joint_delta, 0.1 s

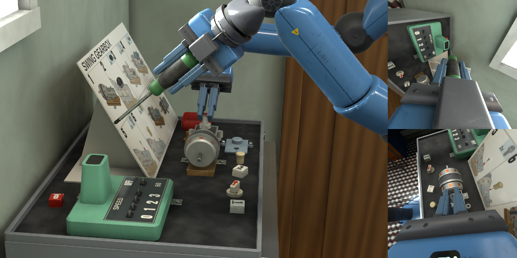R joints -1 37 56 47 -91 93, 651 -42 112, 1 73 -68, 100 -1 1, 12. L joints 17 26 112 19 -93 73, 654 319 299, 73 -12 -67, 67 -11 74, 30. Torso joints 845. Base. Camera 428 1333 596, 17 -92 -35, -98 -18 2

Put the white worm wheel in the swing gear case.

R500503469500517480488 L500500501500500500470 B500500500
